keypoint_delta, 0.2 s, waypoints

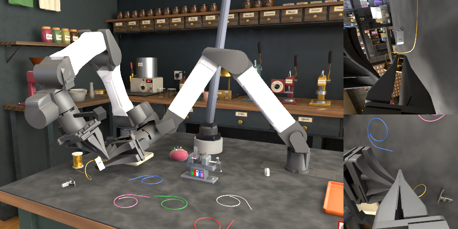R -171 243 749, 44 89 11, -46 33 -83, 0. L -200 286 800, -61 30 -73, 40 92 5, 10. Camera 1179, 0 18 98, 100 0 0

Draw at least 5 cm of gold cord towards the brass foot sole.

R505498494502500498502500498 L500500500496491499504509500
